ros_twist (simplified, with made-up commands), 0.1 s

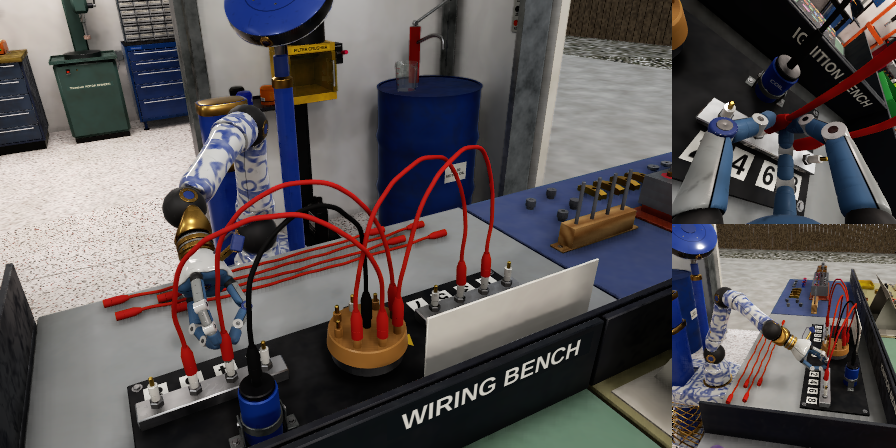R 637 -211 109, 87 -2 -50, 5 -99 14, 8, tips 0 -18 145, 6 7 143, -6 6 144. Base. Camera 1258 -283 592, -82 36 -45, 42 91 -4

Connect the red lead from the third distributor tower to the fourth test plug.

twist: {linear: {x: 0.001, y: 0.001, z: -0.024}, angular: {x: 0.00, y: 0.00, z: 0.00}}
gripper: {position: 0.018}
thumb: {thumb_x: 0.000, thumb_y: 0.000, thumb_z: 0.000}
index: {index_x: -0.015, index_y: -0.009, index_z: -0.015}
middle: {middle_x: 0.009, middle_y: -0.009, middle_z: -0.011}
cmd_vel: {linear: {x: 0.000, y: 0.000}, angular: {z: 0.00}}
